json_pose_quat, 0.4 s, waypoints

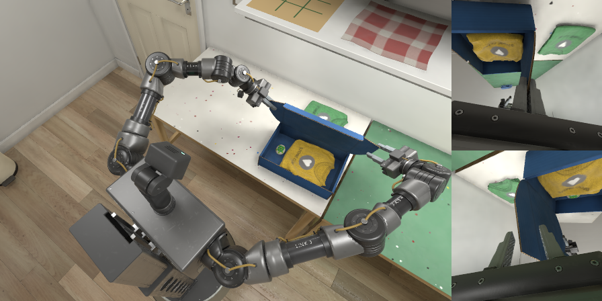R 725 -400 232, 34 78 -52, -93 22 -29, 43. L 664 22 215, 33 -72 -61, 94 17 30, 3. Base. Camera -6 -312 1060, 37 35 -86, 67 -74 -1
{"right": {"position": [0.725, -0.400, 0.232], "rotation": [0.448, -0.596, 0.638, 0.192], "gripper": 0.043}, "left": {"position": [0.664, 0.022, 0.215], "rotation": [0.409, 0.622, 0.648, -0.162], "gripper": 0.003}, "base": [0.000, 0.000, 0.000]}

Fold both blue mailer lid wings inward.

{"right": {"position": [0.734, -0.382, 0.220]}, "left": {"position": [0.664, 0.022, 0.214], "rotation": [0.411, 0.623, 0.646, -0.161], "gripper": 0.004}}
